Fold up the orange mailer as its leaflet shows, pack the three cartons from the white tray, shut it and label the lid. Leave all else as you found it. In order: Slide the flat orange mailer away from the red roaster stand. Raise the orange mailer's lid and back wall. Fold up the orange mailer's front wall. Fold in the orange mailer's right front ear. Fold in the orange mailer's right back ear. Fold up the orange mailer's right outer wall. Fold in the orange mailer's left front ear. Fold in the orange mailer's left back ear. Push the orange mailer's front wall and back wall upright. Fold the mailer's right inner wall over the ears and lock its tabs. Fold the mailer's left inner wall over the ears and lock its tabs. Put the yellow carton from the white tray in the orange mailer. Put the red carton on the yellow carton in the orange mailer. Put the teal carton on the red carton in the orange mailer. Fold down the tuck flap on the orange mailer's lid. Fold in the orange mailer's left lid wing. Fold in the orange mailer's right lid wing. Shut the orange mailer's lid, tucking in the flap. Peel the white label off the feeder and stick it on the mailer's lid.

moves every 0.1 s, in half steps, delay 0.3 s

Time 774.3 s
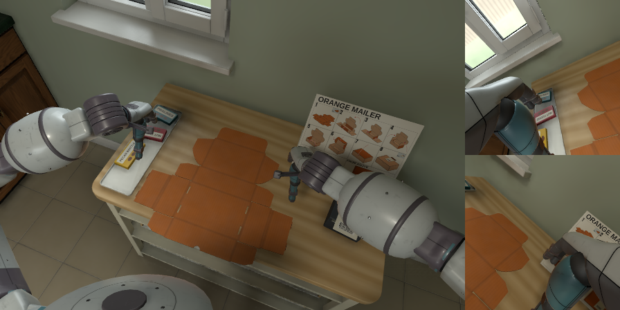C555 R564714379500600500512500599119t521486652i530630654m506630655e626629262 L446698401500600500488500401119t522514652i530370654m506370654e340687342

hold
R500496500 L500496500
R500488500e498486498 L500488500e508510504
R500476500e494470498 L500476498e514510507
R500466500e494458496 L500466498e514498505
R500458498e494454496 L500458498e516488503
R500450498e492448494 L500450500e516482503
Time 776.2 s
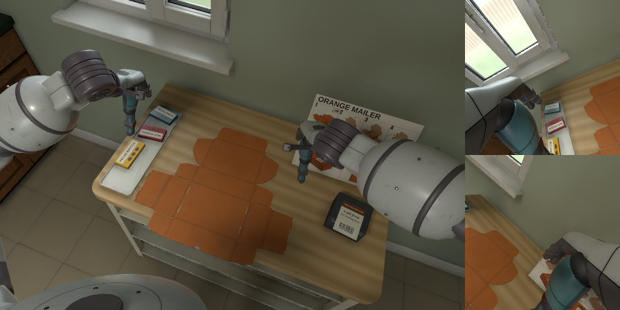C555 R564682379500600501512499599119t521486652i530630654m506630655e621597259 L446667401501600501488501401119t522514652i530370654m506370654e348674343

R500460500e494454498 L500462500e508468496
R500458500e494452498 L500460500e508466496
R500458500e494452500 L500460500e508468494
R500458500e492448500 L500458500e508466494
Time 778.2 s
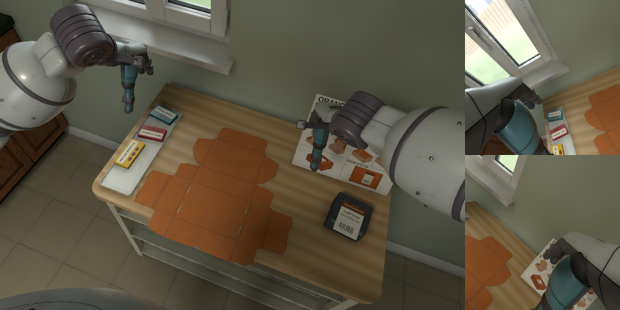C555 R568662373500600500517500599119t521486652i530630654m506630655e615567253 L452646401500600499483499402119t522514652i530370654m506370654e356657342

B486520464
B492511479
hold
L507502505
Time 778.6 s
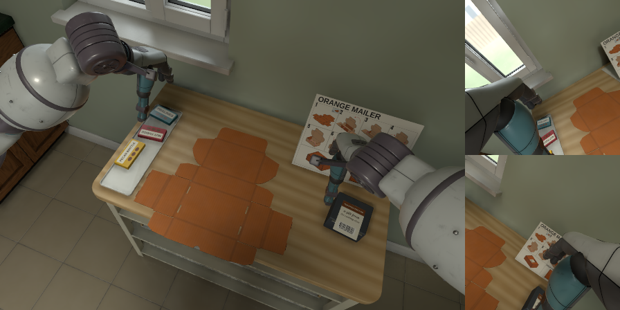C555 R574660348500600501531499595119t521486652i530630654m506630655e605568224 L463644392500600500469500405119t522514652i530370654m506370654e362657351

hold
hold
hold
hold
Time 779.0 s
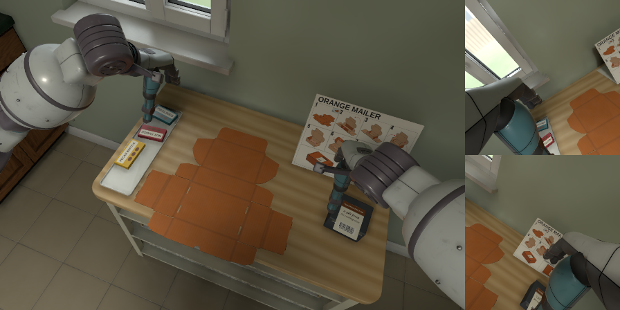C555 R576661346500600500533500594119t521486652i530630654m506630655e602568217 L466645393500600500467500406119t522514652i530370654m506370654e364657353

R500500500
hold
hold
hold
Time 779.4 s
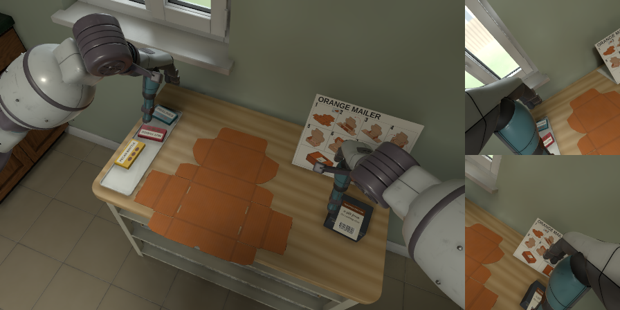C555 R576660346500600500533499594119t521486652i530630654m506630655e603567217 L466645392500600500467500406119t522514652i530370654m506370654e364657353

E494497
E479488
E462478
E459476
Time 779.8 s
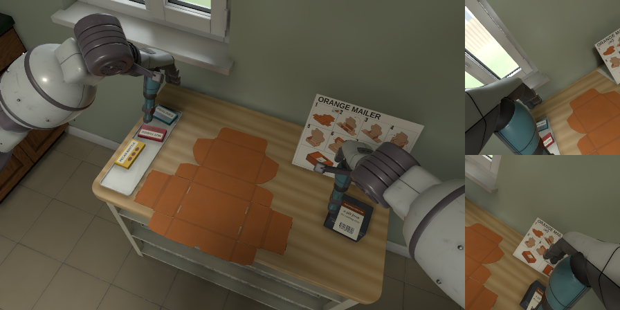C555 R576661346500600500533500594119t521486652i530630654m506630655e603568217 L466645393500600500467500406119t522514652i530370654m506370654e364657353

hold
hold
hold
hold
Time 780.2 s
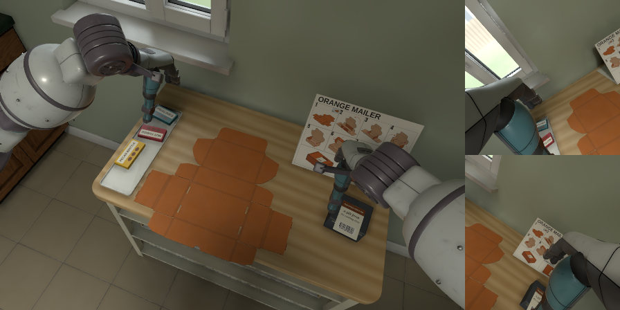C555 R576661346500600500533500594119t521486652i530630654m506630655e603568217 L466645392500600500467500406119t522514652i530370654m506370654e364657353

hold
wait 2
Re506510500
Re521532495
Re532552493
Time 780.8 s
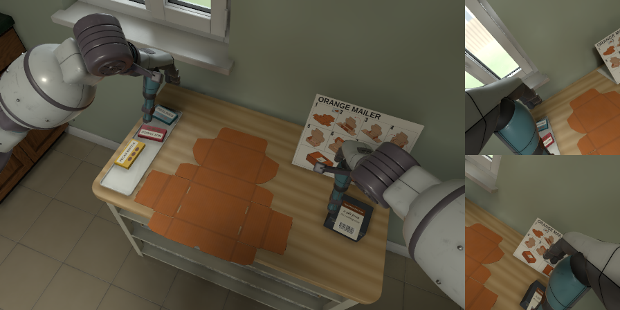C555 R576661346500600500533500594119t521486652i530630654m506630655e603568217 L466645392500600500467500406119t522514652i530370654m506370654e364657353

Re533558492
Re530558496
Re528556496
Re525554500
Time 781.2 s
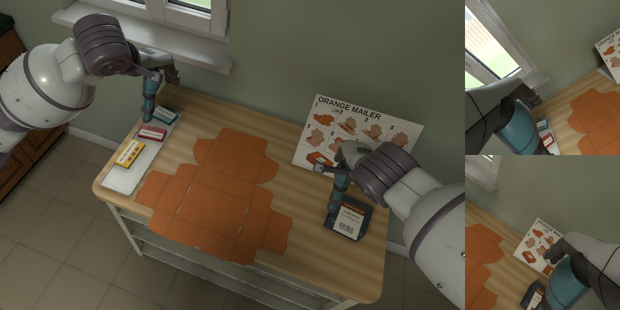C555 R576661346500600500533500594119t521486652i530630654m506630655e606574216 L466645392500600500467500406119t522514652i530370654m506370654e364657353

Re523550498
Re521552499
Re516546503
Re515544501
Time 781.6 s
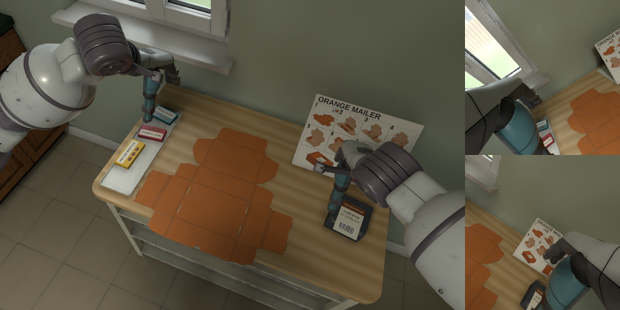C555 R576661346500600500533500594119t521486652i530630654m506630655e613586216 L466645392500600500467500406119t522514652i530370654m506370654e364657353

Re515546501
Re513544502
Re510540505
Re510542505
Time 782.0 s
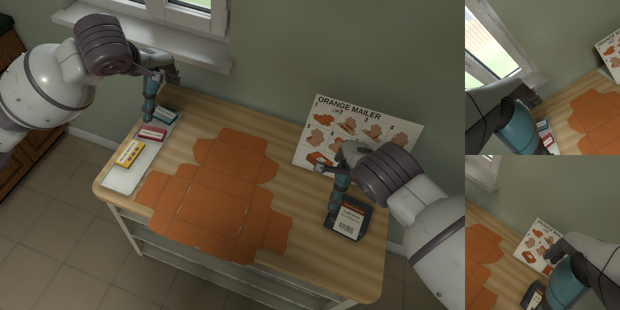C555 R576661346500600500533500594119t521486652i530630654m506630655e617596216 L466645393500600500467500406119t522514652i530370654m506370654e364657353

Re508538506
Re508536504 L500502500
Re508538504
Re506536506
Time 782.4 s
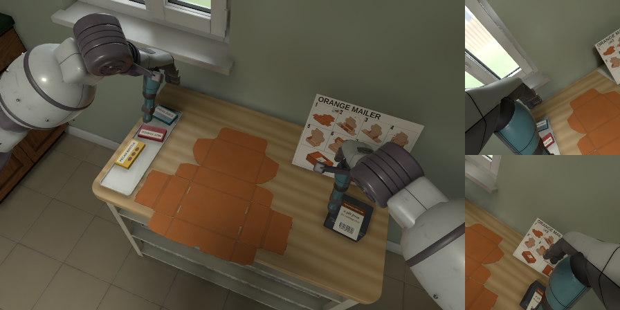C555 R576661346500600500533500594119t521486652i530630654m506630655e619605216 L466645392500600500467500406119t522514652i530370654m506370654e364657353

Re505534509
Re506532506
R500502500e504534505 Le503506501
Re504534505
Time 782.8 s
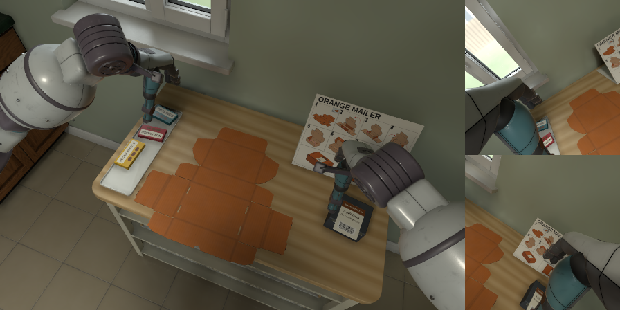C555 R576661346500600500533500594119t521486652i530630654m506630655e621613217 L466645392500600500467500406119t522514652i530370654m506370654e364657353

Re502532506 Le497494499
Re503536508
Re501530508
Re501532508
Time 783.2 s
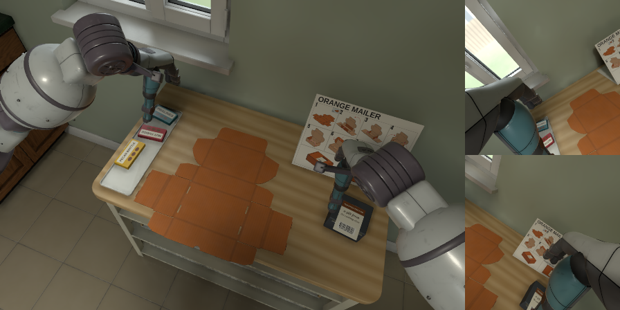C555 R576661346500600500533500594119t521486652i530630654m506630655e622621219 L466645392500600500467500406119t522514652i530370654m506370654e364657353

hold
Re501512502
hold
hold
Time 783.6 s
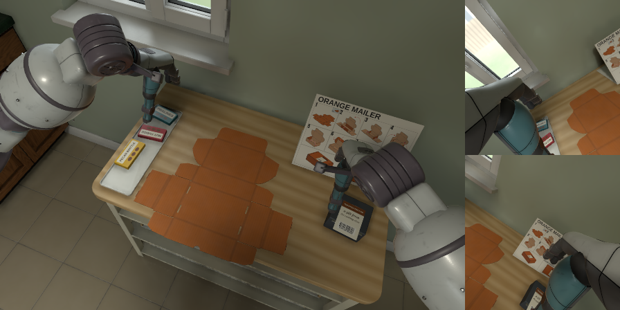C555 R576661346500600500533500594119t521486652i530630654m506630655e622628220 L466645392500600500467500406119t522514652i530370654m506370654e364657353

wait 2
R502500499
R504498499
R506496498502502499500
R507496495
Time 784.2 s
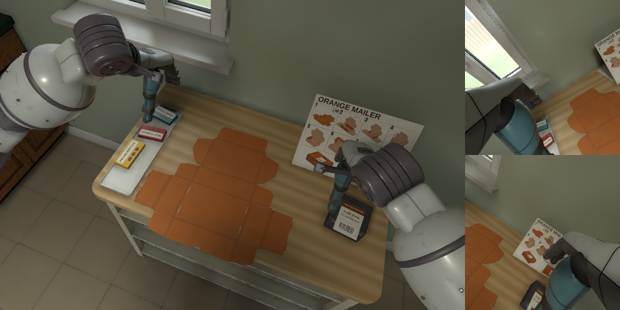C555 R576661346500600500533500594119t521486652i530630654m506630655e622629221 L466645392500600500467500406119t522514652i530370654m506370654e364657353

R509496495499502498500
R511494494499502498500
R513494493502504499500e501488485
R516494490502504499500e502486480
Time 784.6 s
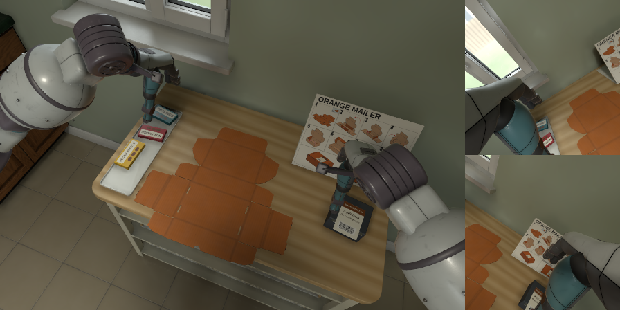C555 R578660345501600501534499594119t521486652i530630654m506630655e622629219 L466645392500600500467500406119t522514652i530370654m506370654e364657353

R518490490502504499500e502488480
R519490489504506499500e501488478
R523488488504506499500e500490477
R524490485502506499500e500490477
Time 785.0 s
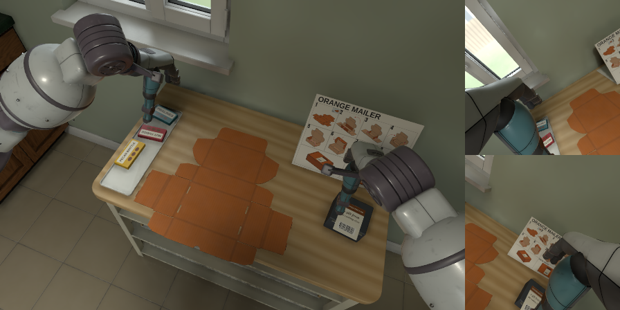C555 R581659343502600502537498593119t521486652i530630654m506630655e622627217 L466645392500600500467500406119t522514652i530370654m506370654e364657353

R524488485502508499500e500488477
R526488482504508499500e500488470
R528488482504508499500e500492470
R529488479504508499500e501494466
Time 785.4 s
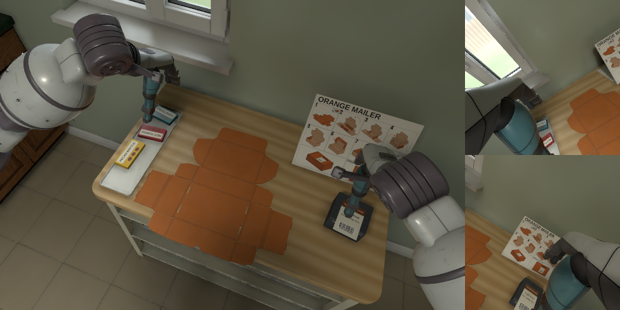C555 R586656341502600504541495591119t521486652i530630654m506630655e622625212 L466645392500600500467500406119t522514652i530370654m506370654e364657353

R531488479504508499500e501494466
R532486476504508501500e500492464
R531490474504510501500e497498463
R531488474506510500500e497498461 Le500496500
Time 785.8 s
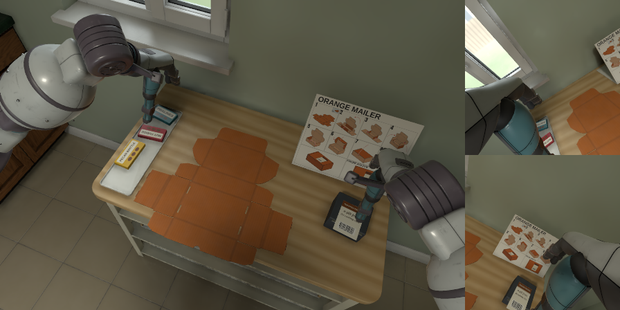C555 R592653336503600507547492588119t521486652i530630654m506630655e622623205 L466645393500600500467500406119t522514652i530370654m506370654e364657353

R531492474507510502500e494500458
R531492472505510502500e496504459
R532490472505510502500e494506458
R531494472508510504500e494510458
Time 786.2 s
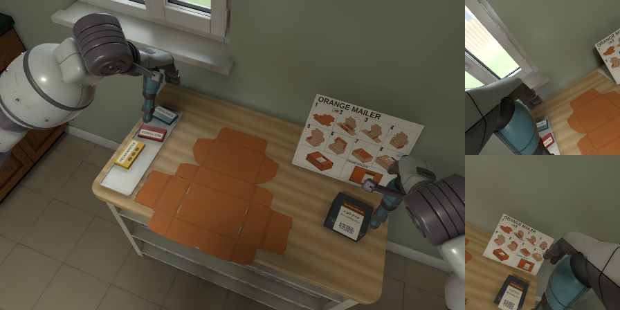C555 R599651331504599511553489584119t521486652i530630654m506630655e622622197 L466645392500600500467500406119t522514652i530370654m506370654e363656352

R528498471508512506500e491514457
R526496472508510506500
R526498472508510506500
R524502472508510506500
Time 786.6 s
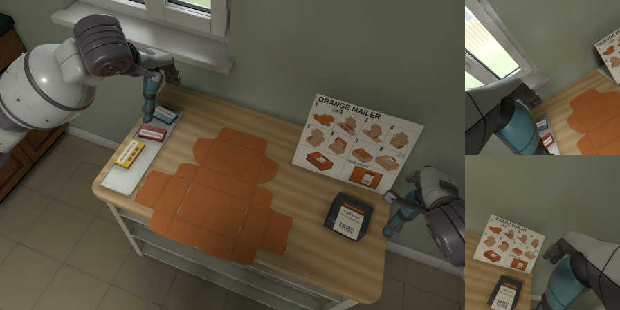C555 R605650325502599516560486579119t521486652i530630654m506630655e621624187 L466645392500600500467500406119t522514652i530370654m506370654e364657353

R520504474509510507500
R517506475510508509500
R515508478510508509500e490532465
R512510481510508509500e493538473 Le503504501
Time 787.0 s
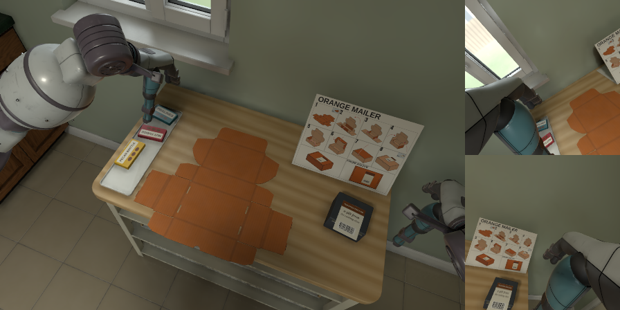C555 R611649319499597522566484573119t521486652i530630654m506630655e619628178 L466645392500600500467500406119t522514652i530370654m506370654e364656353

R509510484510508511500e489544476
R505512485511506513500e489552476
R504526486510506516500e490562478
R500528489509504514500e490564482
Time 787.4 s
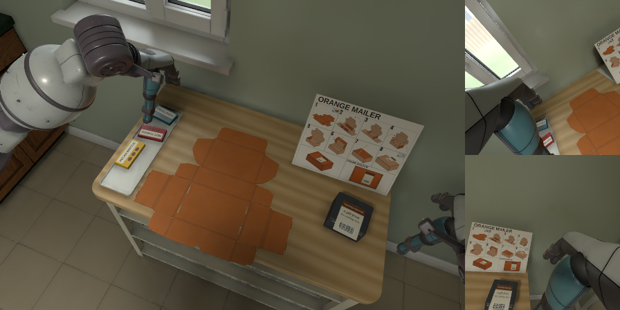C555 R613650315494595529571483568119t521486652i530630654m506630655e618635171 L466645392500600500467500406119t522514652i530370654m506370654e364657353

R499528492506502511500e490556491
R497528497503502509500e492550496
R495542498500500506500e492552501
R496544499495496504500e493554505
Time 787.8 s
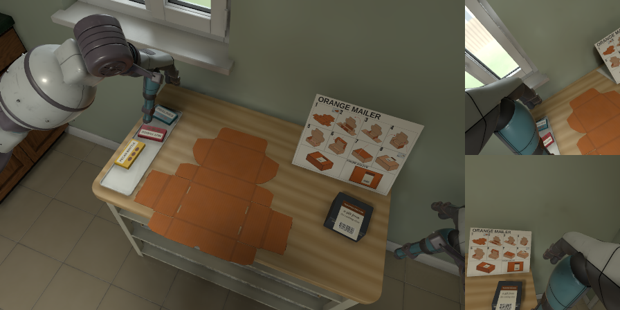C555 R614655313486592536575486565119t521486652i530630654m506630655e616646167 L466645392500600500467500406119t522514652i530370654m506370654e364657353

R493552498491494503500e494550513
R492558501489492504500e495548515
R486560503488490502500e494546519
R483556506488488502500e495546521
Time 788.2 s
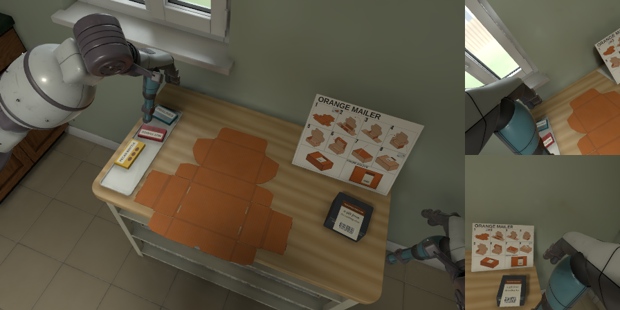C555 R612664312482592534575491566119t521486652i530630654m506630655e614657167 L466645392500600500467500406119t522514652i530370654m506370654e364657353

R478554510488486502500e495544527
R473554514487486500500e496544535
R468548518489484500500e496540535
R464546519489484500500e496538535
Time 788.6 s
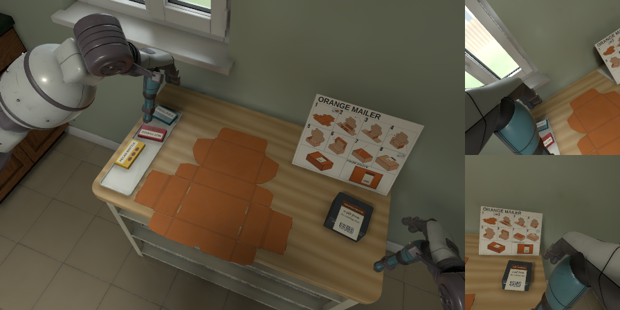C555 R610675312478594526570497571119t521486652i530630654m506630655e613667172 L466645392500600500467500406119t522514652i530370654m506370654e364657353

R462542520489482500500e497534539
R459540521489482500500e496536542
R457536524491482499500e494534544
R456532526491480499500e496530544
